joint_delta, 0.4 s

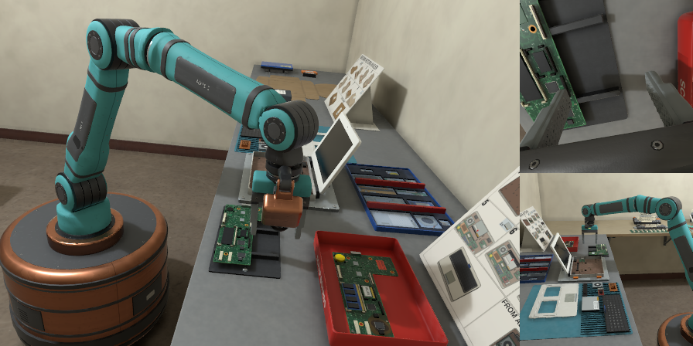R joints -31 24 77 0 79 52, 772 435 45, 0 0 -100, 36 93 0, 79. Camera 1367 155 478, -84 33 -43, 32 94 9

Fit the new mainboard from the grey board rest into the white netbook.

R510418621499464490500
